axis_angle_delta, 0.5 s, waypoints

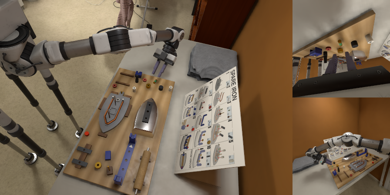R 712 294 78, -22 -67 -71, 95 -31 -1, 26. Base. Camera 786 -374 752, -10 59 -80, 96 27 7

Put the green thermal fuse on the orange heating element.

position: 0.1 -0.4 -4.3; rotation: -0.64 -0.76 0.12 0.5
base: 0.0 0.0 0.0
